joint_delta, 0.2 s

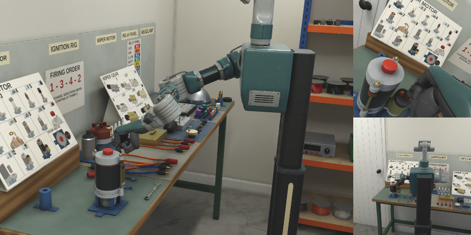R joints 68 -15 -90 82 18 -101 106, 489 277 148, 24 10 -97, 95 -22 21, 0, tips 21 44 80, 17 50 125, 6 43 74, -10 40 66, -22 39 60. Torso joints 784. Base. Camera 178 1514 656, 10 -95 -28, -99 -12 4

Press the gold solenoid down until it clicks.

R555563529598591492529500t500501500i500499500m501500501r500500500l500500500 B500500500
